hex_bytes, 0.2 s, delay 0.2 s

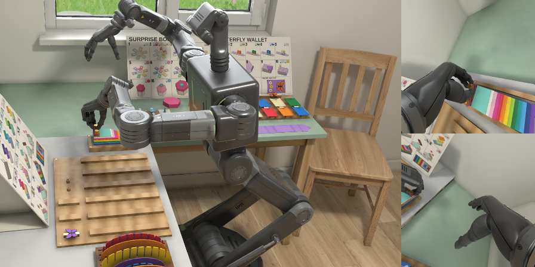R -309 806 1928, 0 100 0, -94 0 -33, 96, tips 15 -12 123, 21 106 124, 4 106 125, -13 107 122, -28 104 102. L -298 989 1700, 0 100 -1, 86 -1 -51, 8, tips 16 -36 124, 24 -60 125, 6 -57 124, -10 -41 64, -21 -39 57. Base. Camera 1060, 5 50 86, 99 -10 0

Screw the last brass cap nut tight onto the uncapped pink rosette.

7FC7FF8018008008000008008008008008008008008008008008008008008008007F27F27FF8107E9BA3FFF8008008008008008008008008008018007DF7FA8037EC800800800
